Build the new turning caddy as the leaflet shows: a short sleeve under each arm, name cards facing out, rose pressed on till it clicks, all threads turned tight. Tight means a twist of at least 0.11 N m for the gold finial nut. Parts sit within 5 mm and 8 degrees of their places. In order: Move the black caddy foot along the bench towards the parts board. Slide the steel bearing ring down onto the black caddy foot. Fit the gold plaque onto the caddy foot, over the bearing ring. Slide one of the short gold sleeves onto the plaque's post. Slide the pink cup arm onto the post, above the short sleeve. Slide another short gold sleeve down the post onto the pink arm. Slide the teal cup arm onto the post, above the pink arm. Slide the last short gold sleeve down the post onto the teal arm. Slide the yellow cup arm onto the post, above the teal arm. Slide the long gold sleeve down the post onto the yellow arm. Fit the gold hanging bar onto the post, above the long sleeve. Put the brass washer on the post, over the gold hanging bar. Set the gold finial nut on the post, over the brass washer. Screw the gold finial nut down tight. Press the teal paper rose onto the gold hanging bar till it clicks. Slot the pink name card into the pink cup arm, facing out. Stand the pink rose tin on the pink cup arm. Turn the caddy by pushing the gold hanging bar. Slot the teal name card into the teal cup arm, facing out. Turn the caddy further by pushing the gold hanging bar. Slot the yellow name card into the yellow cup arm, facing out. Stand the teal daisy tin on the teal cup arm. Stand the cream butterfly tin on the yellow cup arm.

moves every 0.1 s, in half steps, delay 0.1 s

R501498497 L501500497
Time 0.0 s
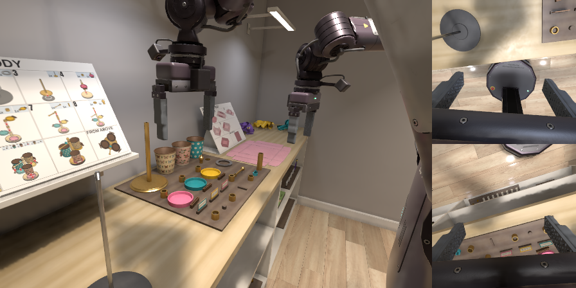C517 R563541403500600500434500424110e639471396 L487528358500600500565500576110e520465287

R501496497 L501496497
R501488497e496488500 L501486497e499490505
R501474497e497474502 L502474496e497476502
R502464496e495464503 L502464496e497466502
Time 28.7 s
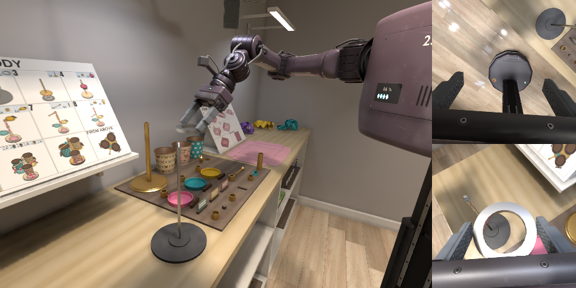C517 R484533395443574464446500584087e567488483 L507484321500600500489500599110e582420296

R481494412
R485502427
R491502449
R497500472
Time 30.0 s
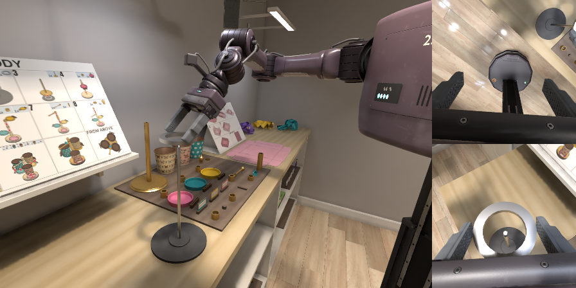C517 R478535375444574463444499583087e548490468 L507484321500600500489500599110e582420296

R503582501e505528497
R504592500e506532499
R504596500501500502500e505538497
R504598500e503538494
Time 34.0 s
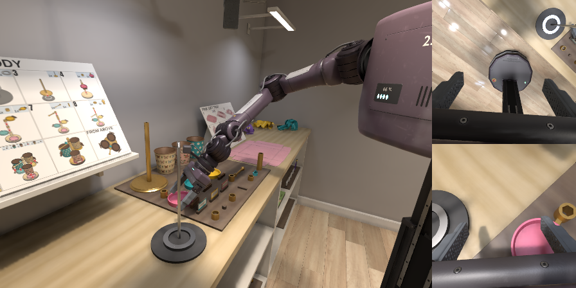C517 R469599413437574476464500593100e561508476 L507484321500600500489500599110e582420297

R451494598500522500500
R450494597500522500500
R450492597502520499500e485496490
R454492592500518500500e481496488
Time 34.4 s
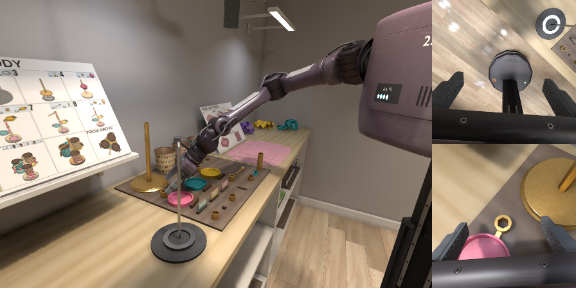C517 R458598435434574486480500598100e561507477 L507484321500600500489500599110e582420297

R461492581501518502500
R473494560501514502500
R480494537500508500500
R492496521
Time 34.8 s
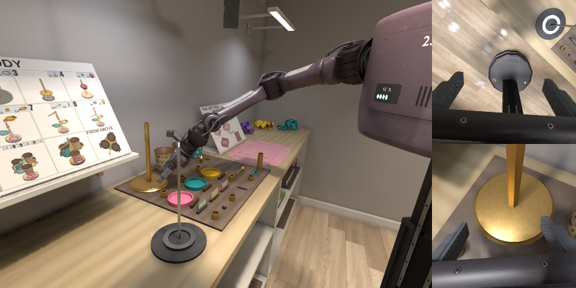C517 R448597453433574495493500600100e559506475 L507484321500600500489500599110e582420296

hold
hold
hold
R496498498501502502460
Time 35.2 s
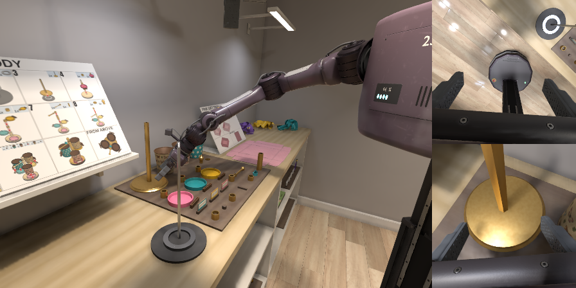C517 R447596456433574496494500600100e558506474 L507484321500600500489500599110e582420296

R486500496501500502460
R474504495502500499460
R464506493502500499500
R462506494500500500460
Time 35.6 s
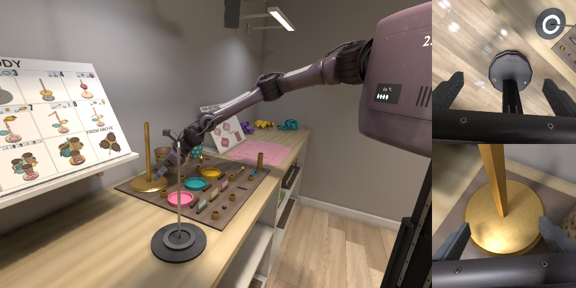C517 R443597456433574496494500600088e555508471 L507484321500600500489500599110e582420296

R466504497500500500465
R475502496
R486500496
R495498499
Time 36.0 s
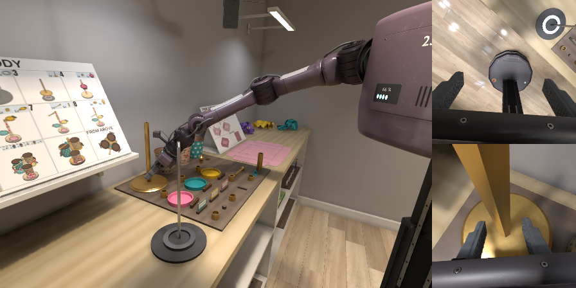C517 R435599455433574496494500600042e549511463 L507484321500600500489500599110e582420296

hold
R503498498
hold
hold
hold
